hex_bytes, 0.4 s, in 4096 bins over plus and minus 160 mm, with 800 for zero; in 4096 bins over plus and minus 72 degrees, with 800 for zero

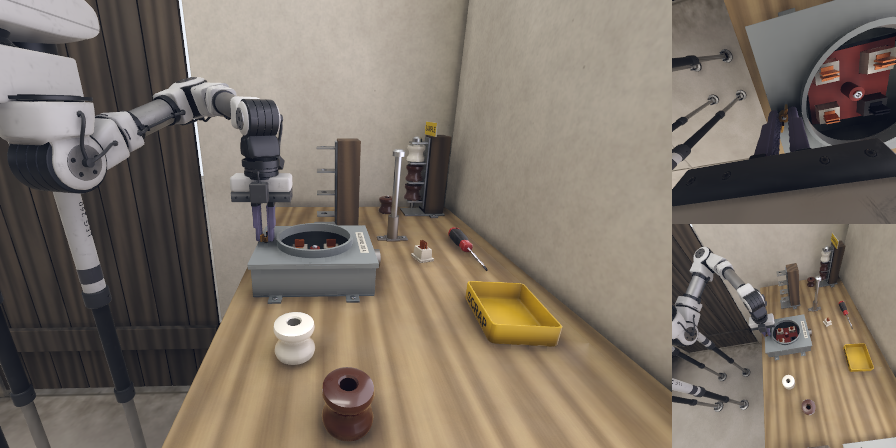R -141 243 629, -1 100 0, 100 1 4, 12. Base. Camera 330, 0 33 94, 100 -1 0

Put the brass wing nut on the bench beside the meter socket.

8028027DD800800800FFD800800800
